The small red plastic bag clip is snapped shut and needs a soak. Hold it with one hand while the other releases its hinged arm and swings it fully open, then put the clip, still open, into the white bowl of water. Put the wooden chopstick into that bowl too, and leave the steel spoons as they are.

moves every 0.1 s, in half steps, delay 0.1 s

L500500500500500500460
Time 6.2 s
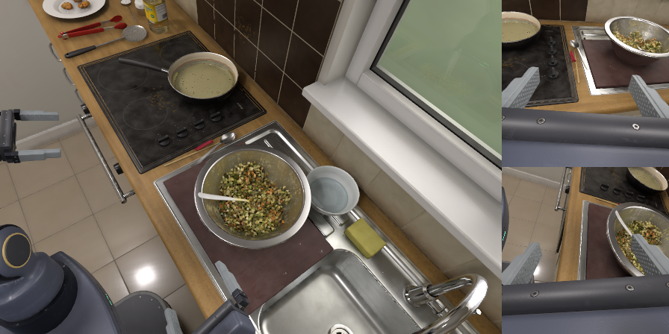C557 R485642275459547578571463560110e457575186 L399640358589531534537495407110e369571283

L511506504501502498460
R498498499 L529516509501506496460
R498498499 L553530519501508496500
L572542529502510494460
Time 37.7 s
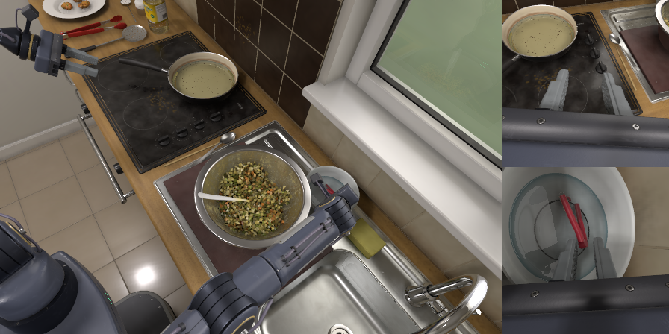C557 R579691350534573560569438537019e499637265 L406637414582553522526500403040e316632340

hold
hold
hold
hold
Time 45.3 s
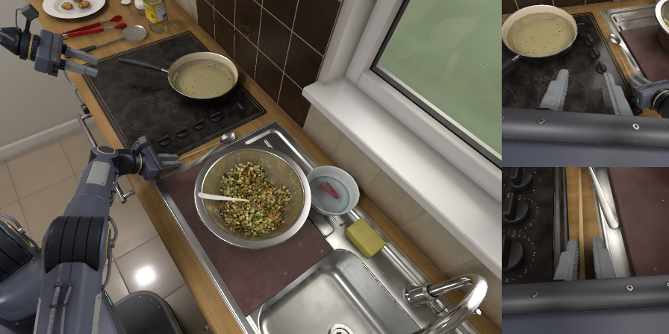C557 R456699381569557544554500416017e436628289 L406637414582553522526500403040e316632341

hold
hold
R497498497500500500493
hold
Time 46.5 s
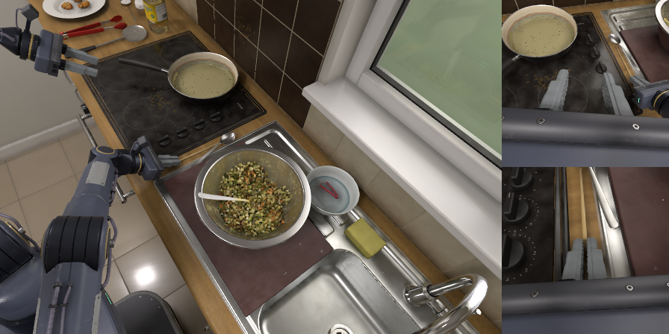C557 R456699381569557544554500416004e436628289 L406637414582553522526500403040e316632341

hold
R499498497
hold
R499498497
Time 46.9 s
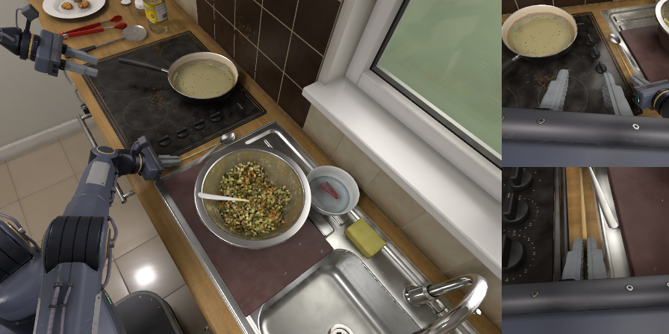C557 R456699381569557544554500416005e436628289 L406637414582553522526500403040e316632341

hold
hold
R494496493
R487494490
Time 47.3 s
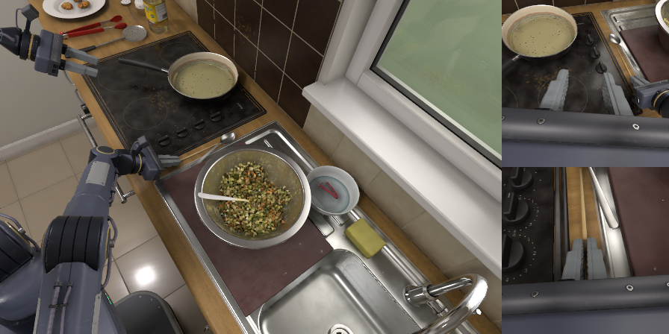C557 R456699381569557544554500416005e436628289 L406637414582553522526500403040e316632341

R479486487
R477476487
R486450486501500503500
R500426485501498507500
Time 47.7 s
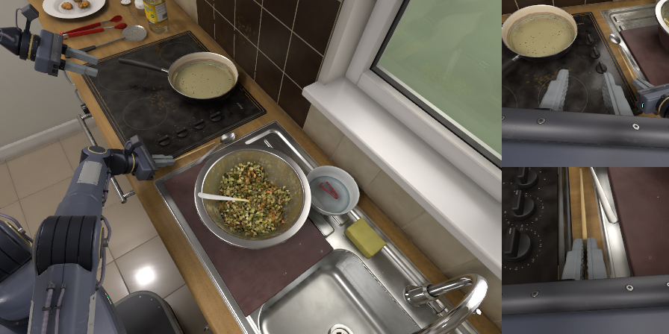C557 R452694379569558545554500416005e434623287 L406637414582553522526500403040e316632341

R513406477506498513500
R523408470507496516500
R531410465506496517500
R537416465506494517500
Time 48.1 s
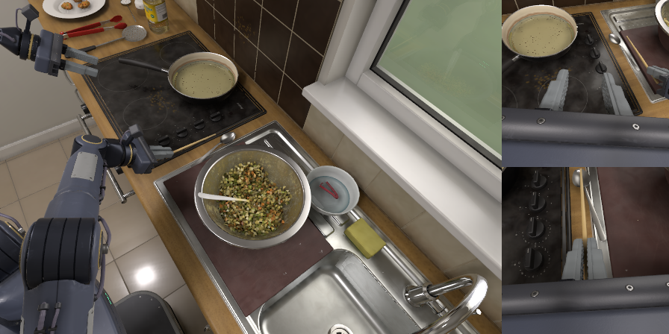C557 R456675374561562549556509418005e444606278 L406637414582553522526500403040e316632341

R544422464508494518500
R549430464507494520500
R555440464507496520500
R562446464508496518500
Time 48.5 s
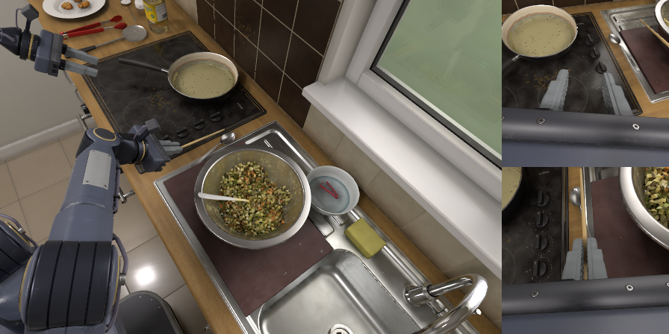C557 R466660367550567555557522421005e458593264 L406637414582553522526500403040e316632341

R568454465508494518500
R575458463507494520500
R583466464507494520500
R588474464508494518500
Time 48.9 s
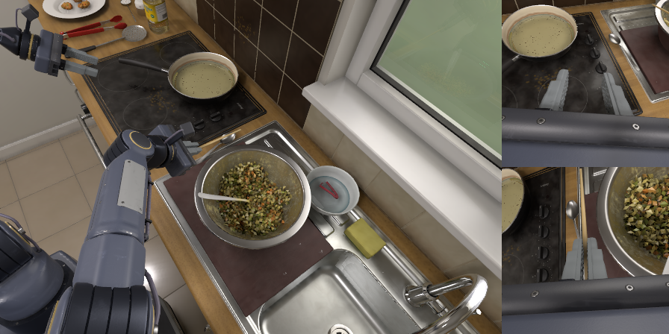C557 R482652360538570560557534425005e472588250 L406637414582553522526500403040e316632341

R592484463508494518500
R596488463508494518500
R596494463507494520500
R595498462508496518500
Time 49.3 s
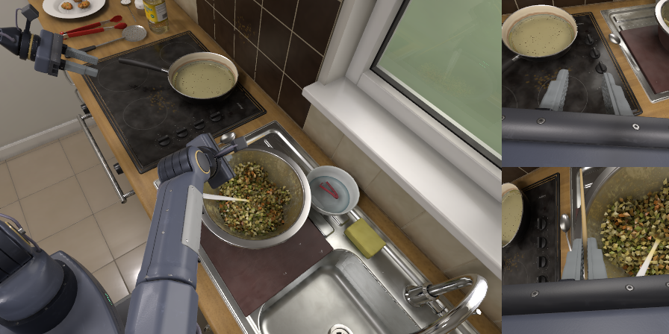C557 R501650352526571565554545429005e486591237 L406637414582553522526500403040e316632341

R597502461508496518500
R595506460508494518500
R595512460507494520500
R594514460507494520500
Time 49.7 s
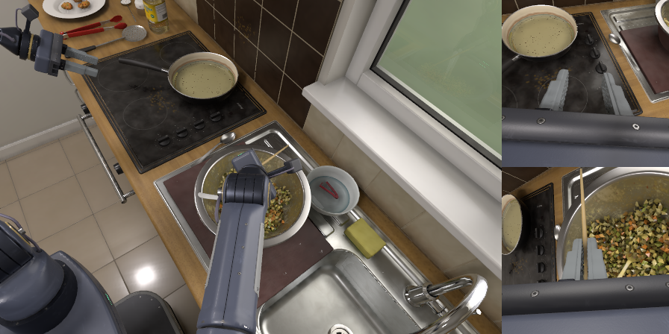C557 R522651345514570570550556434005e501600227 L406637414582553522526500403040e316632341

R590518458508494518500
R590522458508494518500
R592526459508494518500
R590530458508494518500e550592481
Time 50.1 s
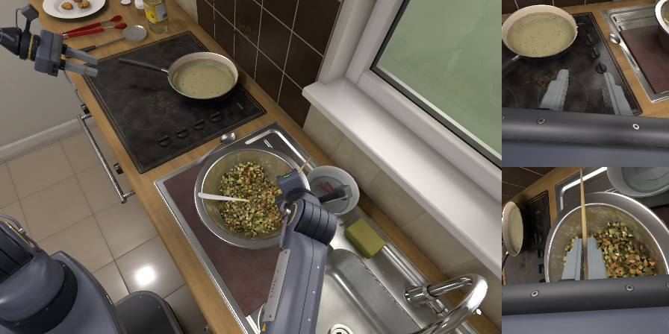C557 R541656336501567574544566439005e513615219 L406637414582553522526500403040e316632341

R587534459508494518500e545602490
R586536457508496518500e536598497
R570532463507496516500e521576506
R549522474504498510500e512552513
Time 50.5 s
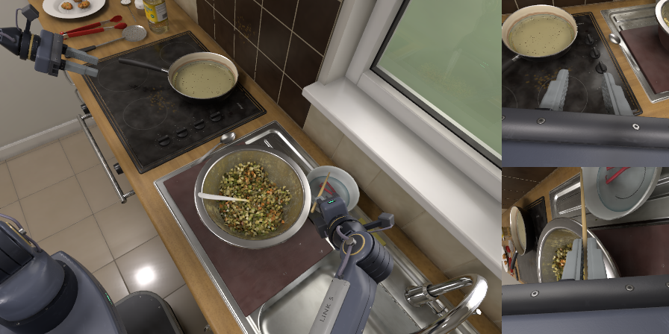C557 R558663328490563577537574445005e520633218 L406637414582553522526500403040e316632341

R525512486502498505500e506530513
Re502514505
hold
R499498497
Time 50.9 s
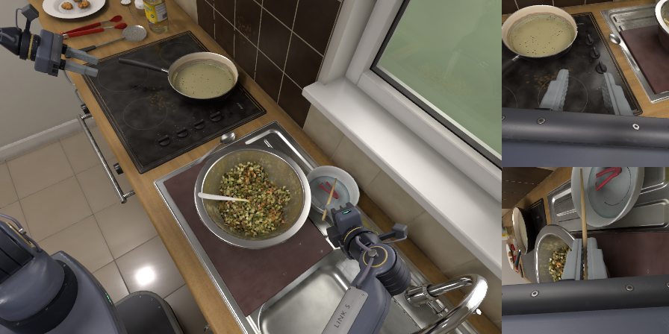C557 R561665327488562578536576446005e521638219 L406637414582553522526500403040e316632341

hold
R500504500
R501512503
R503522503
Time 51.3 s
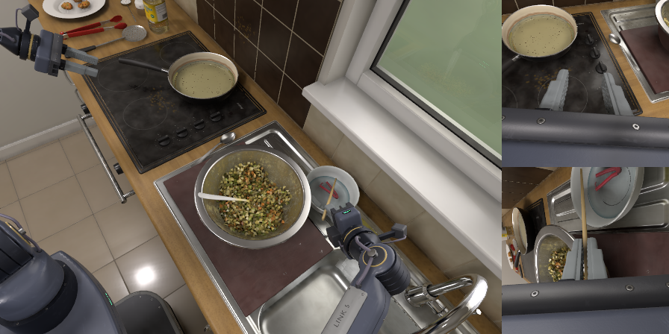C557 R562666327488562578536576446005e521638220 L406637414582553522526500403040e316632341

R505528504
R504532506
R505530509
R506530507
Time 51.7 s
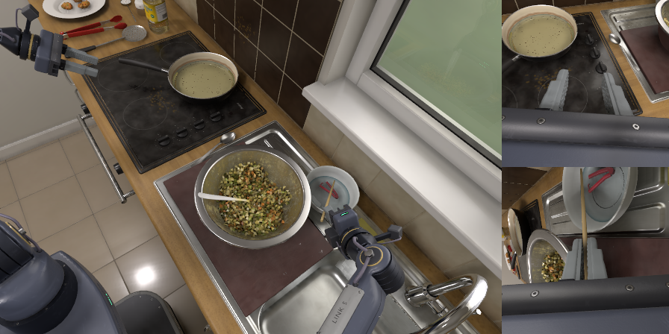C557 R563672329488562578536576446005e521642222 L406637414582553522526500403040e316632341

R506530507
R506532507
R504530506
R503522503
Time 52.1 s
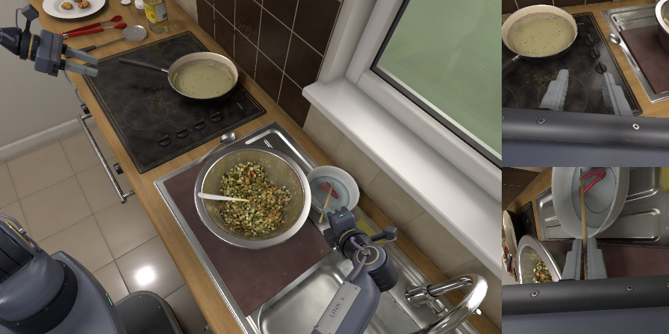C557 R564679331488562578536576446005e521646225 L406637414582553522526500403040e316632341

R504518501500500500515
R502508501
hold
hold
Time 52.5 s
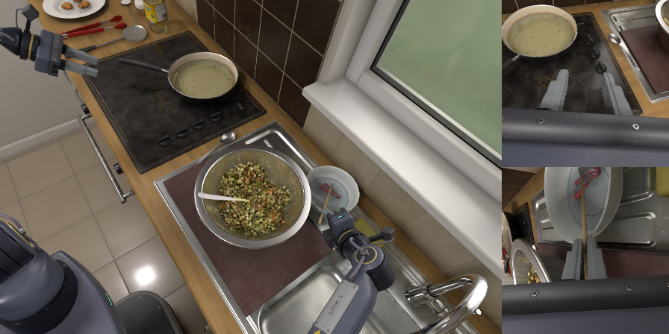C557 R565682332488562578536576446014e521648226 L406637414582553522526500403040e316632341

hold
hold
hold
hold
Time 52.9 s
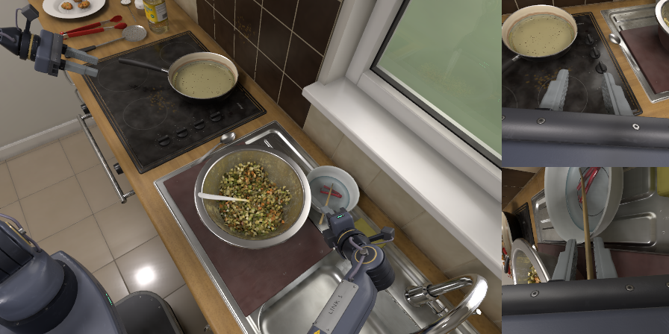C557 R565682332488562578536576445020e521648226 L406637414582553522526500403040e316632341

hold
R504490491
R509480482
R508466473
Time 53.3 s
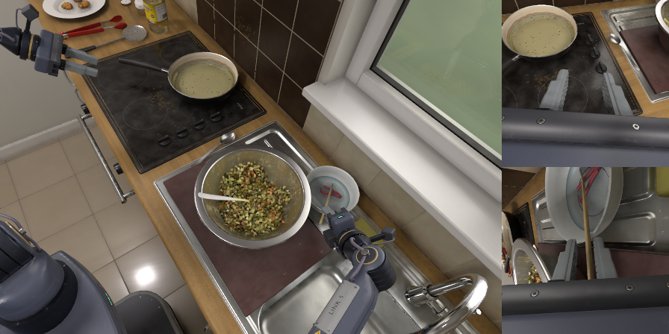C557 R566680330488562578536576445020e521647226 L406637414582553522526500403040e316632341

R500454468
R482444465
R464436462
R446432461
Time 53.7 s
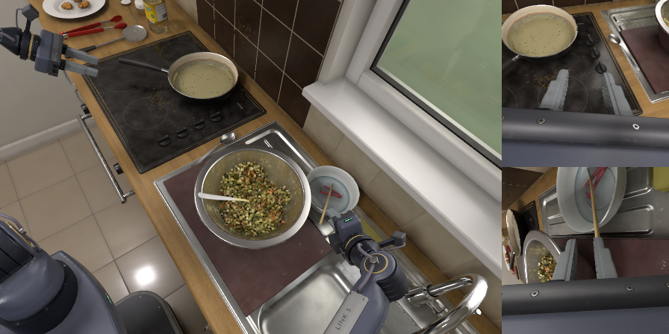C557 R563669324488562578536576445020e522640216 L406637414582553522526500403040e316632341

R436428461
R431430462
R434432465
R445444470e480452458
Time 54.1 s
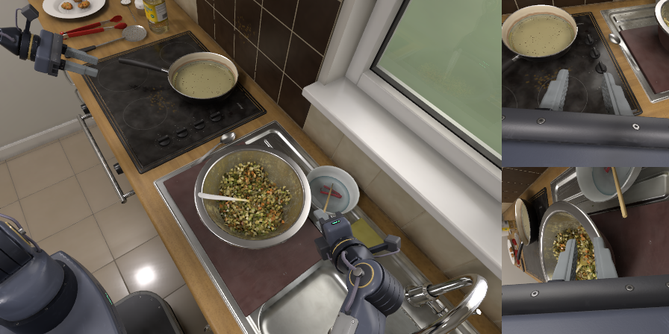C557 R549655316488562578536576445020e519628202 L406637414582553522526500403040e316632341

R459458477e485466473
R477478487e493484486
R491490494e499496497
Re501500503
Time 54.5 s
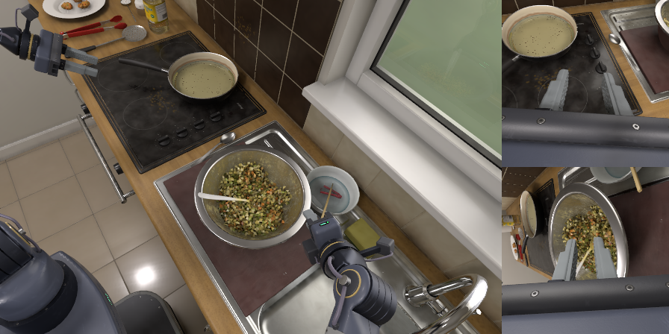C557 R544649314488562578536576445020e517624198 L406637414582553522526500403040e316632341

hold
hold
hold
hold
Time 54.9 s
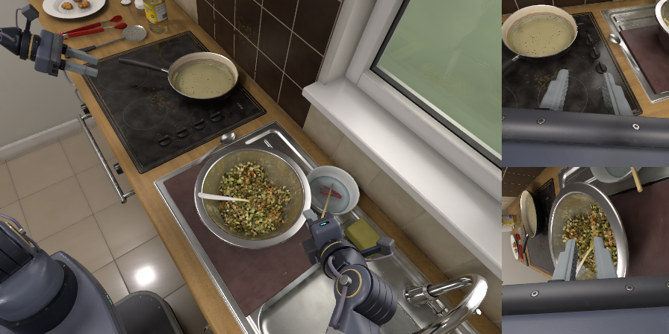C557 R544649314488562578536576445020e517623198 L406637414582553522526500403040e316632341

hold
hold
hold
hold
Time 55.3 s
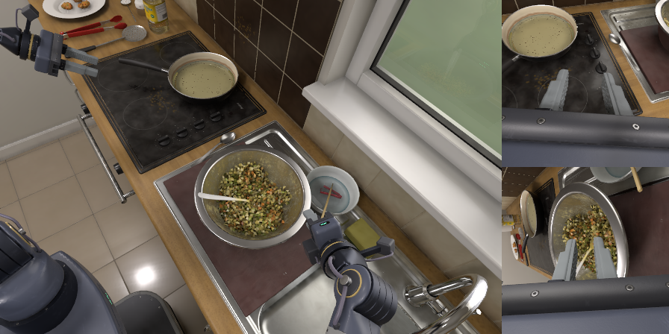C557 R544649314488562578536576445020e517624198 L406637414582553522526500403040e316632341

hold
hold
hold
hold
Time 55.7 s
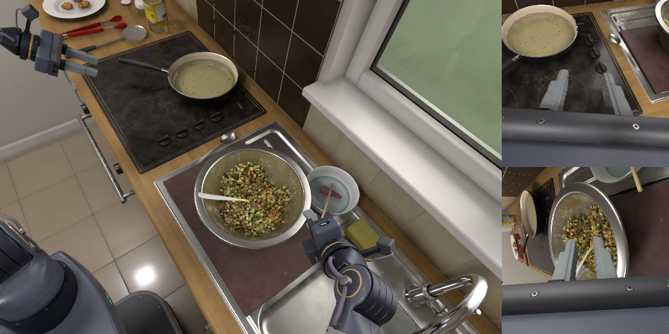C557 R544649314488562578536576445020e517624198 L406637414582553522526500403040e316632341

hold
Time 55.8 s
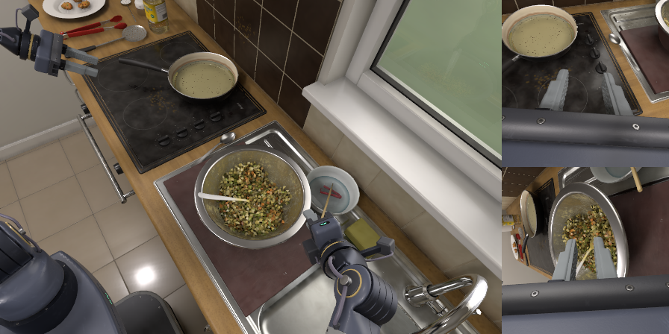C557 R544649314488562578536576445020e517624198 L406637414582553522526500403040e316632341

hold
hold
hold
hold
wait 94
done
